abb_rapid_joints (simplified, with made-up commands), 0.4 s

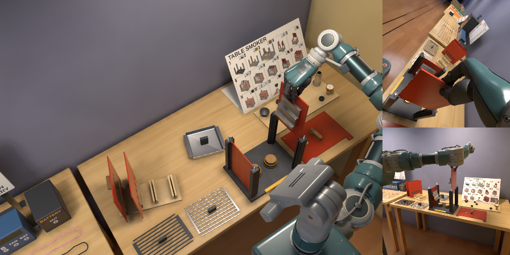R joints 102 72 -90 72 135 -96 -80, 492 -374 402, 2 14 -99, 5 99 14, 0, tips 16 38 124, 25 50 126, 6 51 125, -10 40 61, -20 38 54. Torso joints 789. Base. Camera -115 333 1477, 53 -26 -81, -54 -84 -9
MoveAbsJ [102.0,71.9,-89.8,72.3,135.1,-95.6,-79.5], v10, fine, tool0;
g_MoveTo 0.0;
Set_thumb [15.5,38.3,123.7];
Set_index [24.7,50.0,125.7];
Set_middle [6.5,51.3,125.3];
Set_ring [-9.8,39.9,61.3];
Set_little [-20.2,38.3,54.4];
Set_torso [789.0];
Set_base [0.0,0.0,0.0];

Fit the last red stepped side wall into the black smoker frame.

MoveAbsJ [99.1,72.8,-90.0,73.5,135.0,-93.2,-81.5], v60, fine, tool0;
Set_thumb [20.3,74.9,102.4];
Set_index [16.3,27.8,113.9];
Set_middle [4.1,32.2,112.7];
Set_ring [-10.1,40.2,61.3];
Set_little [-19.4,38.2,54.1];
Set_base [0.0,-0.1,0.0];
